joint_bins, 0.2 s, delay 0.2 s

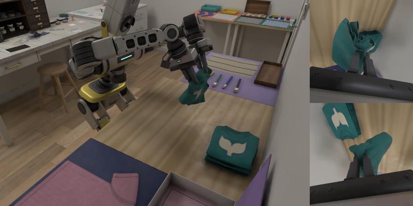R joints 125 25 -101 83 -72 72 -43, 532 -46 244, 42 26 -87, -87 -14 -47, 10. L joints 112 30 -81 95 -93 84 161, 516 63 243, 52 -21 -83, 85 13 50, 11. Torso joints 241. Base. Camera 909 -738 660, -53 64 -56, 77 64 1

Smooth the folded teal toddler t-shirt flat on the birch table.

131 129 130 139 136 134 140 18 129 134 132 141 140 135 138 18 128 128 128 128
